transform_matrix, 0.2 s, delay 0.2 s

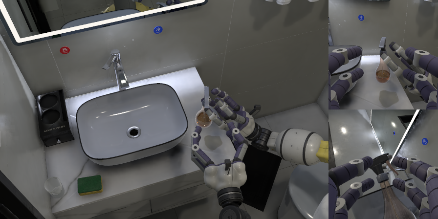R 908 -137 852, 40 63 66, 91 -22 -34, 45, tips 29 -36 235, 29 35 234, -29 36 234, -29 -36 234. L 747 -70 882, 97 -23 0, -23 -97 0, 100, tips 29 63 235, 29 -63 234, -29 -63 235, -29 63 235. Camera 144 326 2032, 55 -18 -81, -34 -94 -3
right matrix: 0.068 0.912 0.404 0.908 -0.742 -0.225 0.632 -0.137 0.667 -0.342 0.661 0.852; gripper: 0.045; thumb: 0.029 -0.036 0.235; index: 0.029 0.035 0.234; middle: -0.029 0.036 0.234; ring: -0.029 -0.036 0.234
left matrix: 0.005 -0.230 0.973 0.747 0.002 -0.973 -0.230 -0.070 1.000 0.003 -0.004 0.882; gripper: 0.100; thumb: 0.029 0.063 0.235; index: 0.029 -0.063 0.234; middle: -0.029 -0.063 0.235; ring: -0.029 0.063 0.235

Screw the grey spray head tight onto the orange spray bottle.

right matrix: 0.068 0.912 0.404 0.900 -0.741 -0.225 0.632 -0.160 0.668 -0.342 0.661 0.854; ring: -0.029 -0.036 0.235
left matrix: 0.005 -0.230 0.973 0.747 0.002 -0.973 -0.230 -0.069 1.000 0.003 -0.004 0.882; index: 0.029 -0.062 0.235
